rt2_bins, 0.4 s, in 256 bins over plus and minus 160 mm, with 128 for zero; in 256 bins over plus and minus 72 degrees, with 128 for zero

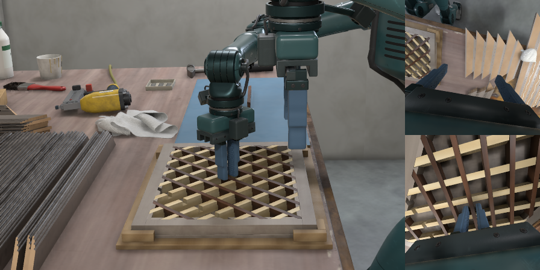R 432 6 45, 0 0 -100, -71 -70 0, 17. L 328 420 266, 0 -1 -100, 1 100 -1, 110. Base. Camera 379 1240 516, 8 -95 -30, -100 -7 -4

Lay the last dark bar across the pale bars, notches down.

0 122 68 165 128 128 119 208 128 128 128 128 128 128 0 128 128 128
